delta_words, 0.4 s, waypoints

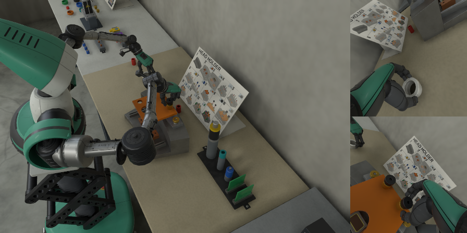R -34 941 958, 1 100 -2, 66 1 75, 38, tips 15 20 124, 24 74 126, 7 73 125, -10 41 62, -22 40 55. L -185 1132 1385, 0 100 0, -83 0 55, 50, tips 16 -15 124, 24 -79 125, 6 -80 125, -10 -43 56, -22 -42 51. Base. Camera 1168, 0 74 67, 100 1 0

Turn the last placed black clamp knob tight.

R right 3 up 2 away 1 ccw 45 close 1t500500500i500500500m500499500r500500503l500500503 L right 0 close 15t503464490i498520496m500519495r500500500l500500500 B500500500
